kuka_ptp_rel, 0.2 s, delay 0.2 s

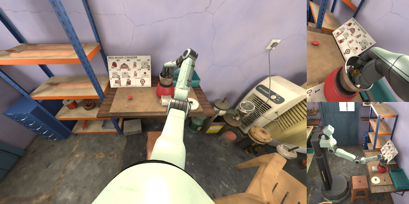R joints 19 66 56 36 -93 -46, 846 -113 201, 10 8 -99, 77 62 13, 19, tips 19 37 149, 31 75 150, 8 75 150, -14 49 79. Torso joints 464. Base. Head 0 46. Camera 111 0 665, 69 0 -72, 0 -100 0

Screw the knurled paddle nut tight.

PTP_REL {A1 -2.83, A2 -3.61, A3 8.07, A4 -11.48, A5 1.17, A6 14.64}
GRIP(2.8)
SET_index({index_x -0.2, index_y -0.9, index_z 0.4})
SET_middle({middle_x 0.1, middle_y -1.6, middle_z 0.4})
SET_ring({ring_x 0.0, ring_y 0.1, ring_z -2.4})
